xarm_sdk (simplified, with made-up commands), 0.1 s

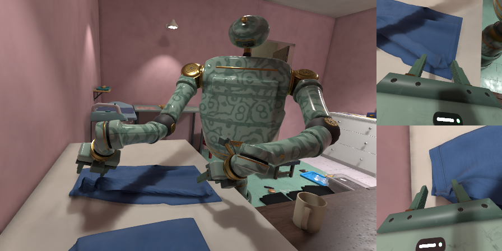R 507 -453 917, -31 -59 -75, -61 73 -31, 59. L 415 -77 914, -52 -55 -65, -60 78 -18, 60. Base. Camera 1004 -21 1227, -95 -22 -22, -25 97 7
right.set_servo_cartesian([507.5, -452.9, 916.8, -157.2, -35.9, -153.8])
right.set_gripper_position(460)
left.set_servo_cartesian([414.8, -77.2, 914.1, -164.7, -47.8, -153.8])
left.set_gripper_position(465)
base.move(0.0, 0.0, 0.0)

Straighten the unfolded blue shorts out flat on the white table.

right.set_servo_cartesian([503.9, -449.4, 935.6, -158.5, -33.0, -152.6])
right.set_gripper_position(506)
left.set_servo_cartesian([417.6, -81.1, 933.2, -165.6, -43.8, -152.6])
left.set_gripper_position(511)
base.move(0.2, 0.1, 0.0)
